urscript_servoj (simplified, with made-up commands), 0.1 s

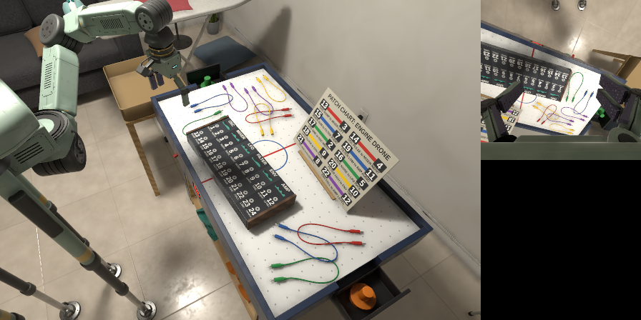R joints -52 115 58 113 53 106 106, 568 -85 1062, 0 0 -100, 0 100 0, 120. Torso joints 603. Base. Camera 154 -723 1660, 47 41 -78, 66 -75 0
servoj([-0.9116, 1.9985, 1.0114, 1.9809, 0.9318, 1.8504, 1.8552])
rq_move(0)
set_torso([0.603])
set_base([0.000, 0.000, 0.0000])

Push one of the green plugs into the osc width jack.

servoj([-0.9052, 1.9815, 1.0344, 1.9694, 0.9612, 1.8498, 1.8840])
rq_move(85)
set_base([0.000, 0.000, -0.0001])
